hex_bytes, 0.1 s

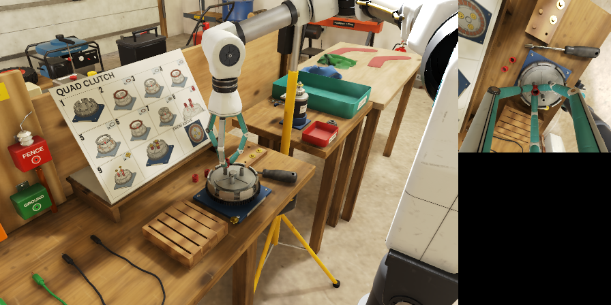R -9 494 722, 0 100 -1, 76 -1 -65, 13, tips 0 -11 199, 11 8 199, -12 7 199. Base. Camera 591, 0 54 84, 100 0 0

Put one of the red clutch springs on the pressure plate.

8047FC82880082A801FFF8008008008037F87F380C80D7F4800800800
